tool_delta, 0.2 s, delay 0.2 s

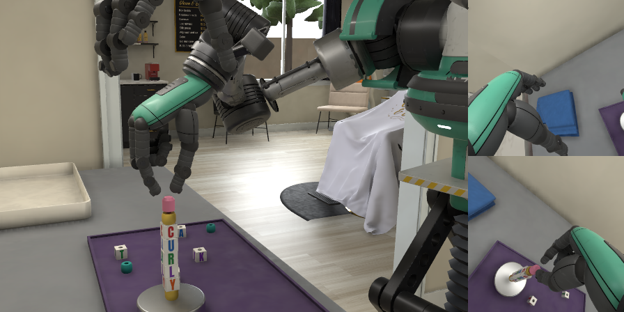R -85 154 571, 0 100 0, -93 0 -37, 3, tips 15 34 125, 16 60 126, 6 43 74, -10 40 66, -21 39 60. L -55 1 439, 0 100 0, 84 0 54, 96, tips 15 12 123, 21 -106 124, 4 -106 125, -13 -107 122, -28 -104 102. Camera 337, 0 20 98, 100 0 0

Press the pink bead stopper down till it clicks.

R500499503500500500498t500508500i502491500m500500500l500500500 L500500500
